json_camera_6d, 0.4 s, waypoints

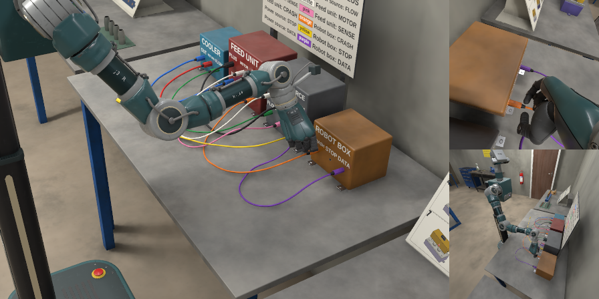R 222 -14 1636, 21 56 80, 37 71 -59, 8, tips 13 31 105, 18 62 108, 6 45 63, -10 43 56, -22 41 51. Base. Camera 989, 0 -82 -57
{"arm": {"position": [0.222, -0.014, 1.636], "rotation": [0.904, -0.425, 0.052, 0.370, 0.715, -0.593], "gripper": 0.008, "thumb": [0.013, 0.031, 0.105], "index": [0.018, 0.062, 0.108], "middle": [0.006, 0.045, 0.063], "ring": [-0.010, 0.043, 0.056], "little": [-0.022, 0.041, 0.051]}, "base": [0.000, 0.000, 0.000]}

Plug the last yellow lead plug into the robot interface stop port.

{"arm": {"position": [0.115, -0.052, 1.645], "rotation": [0.779, -0.579, 0.240, 0.609, 0.609, -0.508], "gripper": 0.014, "thumb": [0.016, 0.027, 0.106], "index": [0.017, 0.067, 0.108], "middle": [0.006, 0.045, 0.072], "ring": [-0.010, 0.039, 0.063], "little": [-0.021, 0.040, 0.056]}, "base": [0.000, 0.000, -0.001]}
